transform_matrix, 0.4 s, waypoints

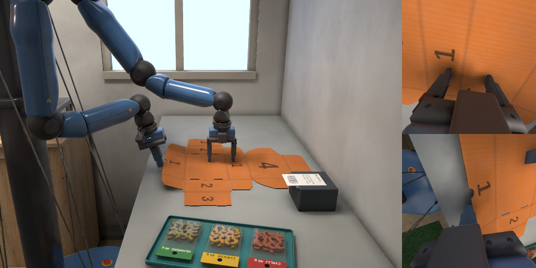R 357 -12 33, 28 -1 -96, 96 0 28, 0. L 583 71 15, 0 0 -100, -100 1 0, 80. Base. Camera 493 -1216 568, 1 94 -33, 100 -1 0
right matrix: 0.005 0.960 0.281 0.357 1.000 -0.003 -0.008 -0.012 -0.007 0.281 -0.960 0.033; gripper: 0.000
left matrix: -0.005 -1.000 0.002 0.583 -1.000 0.005 0.004 0.071 -0.004 -0.002 -1.000 0.015; gripper: 0.080
base: 0.000 0.000 0.000

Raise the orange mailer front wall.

right matrix: 0.006 0.867 0.498 0.381 1.000 -0.006 -0.001 -0.011 0.002 0.498 -0.867 0.058; gripper: 0.001
left matrix: -0.005 -1.000 0.004 0.579 -1.000 0.005 0.002 0.070 -0.002 -0.004 -1.000 0.001
